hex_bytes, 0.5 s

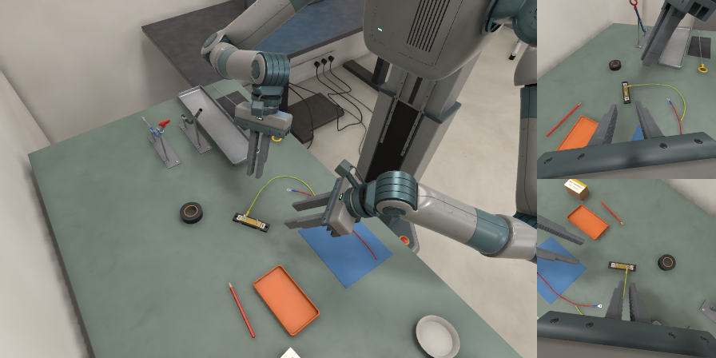R -33 682 579, -15 92 -35, -92 0 39, 12. L 65 699 458, -66 69 28, 38 0 93, 43. Camera 809, 0 78 63, 100 0 0

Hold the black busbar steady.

done
